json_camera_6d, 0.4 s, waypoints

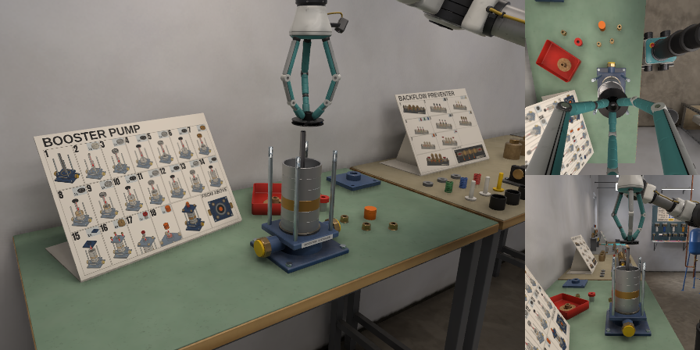R 92 -127 875, 0 95 30, 5 30 -95, 16, tips 0 -14 199, 14 8 199, -12 7 199. Camera 458, 1 -95 -31
{"arm": {"position": [0.092, -0.127, 0.875], "rotation": [0.999, -0.013, 0.049, 0.051, 0.303, -0.951], "gripper": 0.016, "thumb": [0.000, -0.014, 0.199], "index": [0.014, 0.008, 0.199], "middle": [-0.012, 0.007, 0.199]}}

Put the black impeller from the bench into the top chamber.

{"arm": {"position": [0.084, -0.124, 0.875], "rotation": [0.999, -0.005, 0.051, 0.050, 0.306, -0.951], "gripper": 0.001, "thumb": [0.000, -0.007, 0.197], "index": [0.002, 0.002, 0.194], "middle": [-0.002, 0.003, 0.195]}}
